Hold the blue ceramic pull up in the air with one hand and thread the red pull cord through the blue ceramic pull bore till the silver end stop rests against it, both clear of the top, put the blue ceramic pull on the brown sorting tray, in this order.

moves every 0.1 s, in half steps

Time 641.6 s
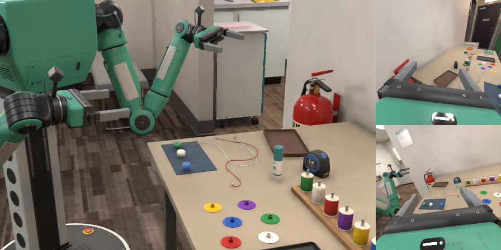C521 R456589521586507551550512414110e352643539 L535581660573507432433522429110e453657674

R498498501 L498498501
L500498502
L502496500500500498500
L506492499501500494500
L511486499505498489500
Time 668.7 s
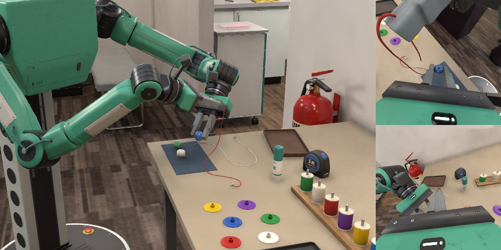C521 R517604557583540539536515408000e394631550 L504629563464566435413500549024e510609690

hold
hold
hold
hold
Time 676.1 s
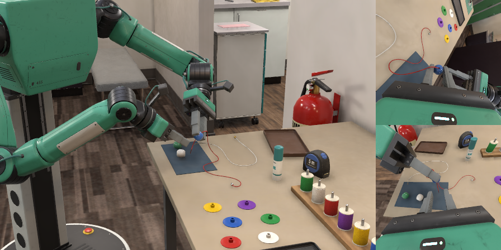C521 R494631558571562534543500410029e374641546 L504629563497562421451431447024e506617697

L500498500501482513500
hold
hold
L496498501
R498498500500500500496
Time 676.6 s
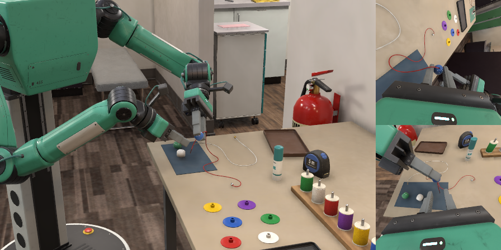C521 R494631558571562534543500410029e374641546 L504629563500562422459429443024e505618696

R501502502
R509506504500500500492
R517510508 L498498500500498500500
R522514510500500500496
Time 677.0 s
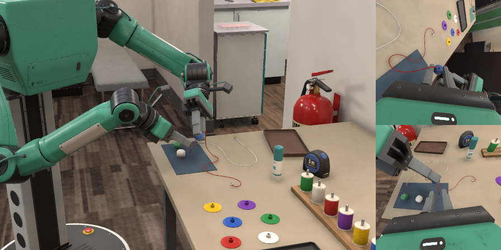C521 R497632559571562534543500410020e376641547 L504629563501562422459429443024e505618696

R524514512
R520512511
R512508509
R507506506
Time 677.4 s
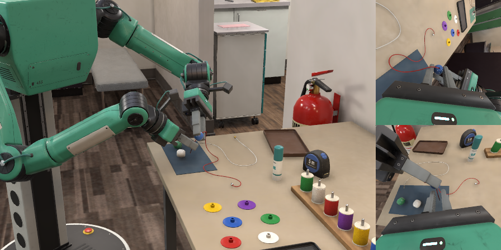C521 R501635561571562534543500410016e379641549 L504629563501562422460429443024e505618696

R503502503
hold
hold
R498498501500500498485
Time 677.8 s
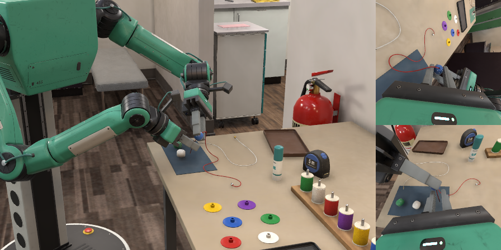C521 R502636562571562534543500410016e379641549 L504629563501562422460429443024e505618696

hold
hold
hold
hold
R494498499 L500496502
